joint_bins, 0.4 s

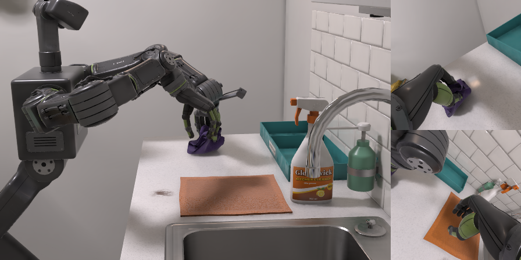R joints 114 59 -94 121 -103 80 -116, 461 -216 1051, -1 1 -100, 100 0 -1, 34, tips 15 23 124, 21 71 125, 4 72 125, -13 72 122, -28 74 109. L joints 107 -7 -116 62 94 -115 155, 524 57 969, 10 17 -98, 8 -98 -16, 6, tips 14 -30 125, 21 -51 126, 4 -52 125, -13 -48 122, -28 -49 109. Torso joints 370. Base. Camera 369 -1656 1438, 5 97 -25, 100 -6 -2

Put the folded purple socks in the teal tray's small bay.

128 128 128 128 128 128 128 89 128 128 128 128 128 128 128 128 128 128 128 128 128 128 128 166 163 132 186 111 152 75 0 128 128 128 128 128 128 128 128 128 128 128 128 128 128 128 128 128 128 128
